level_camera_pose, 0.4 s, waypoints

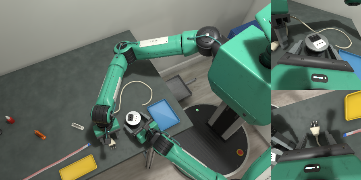R -126 1044 350, 7 98 -16, -92 0 -40, 64. L -13 1030 437, -61 37 70, 75 0 66, 92. Camera 1067, 0 86 51, 100 1 0
R468761338507598484408500460064 L497758359439537570575500566092

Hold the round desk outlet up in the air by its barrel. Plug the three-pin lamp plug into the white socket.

R469763337507598484408500460064 L495758361439537570575500566092
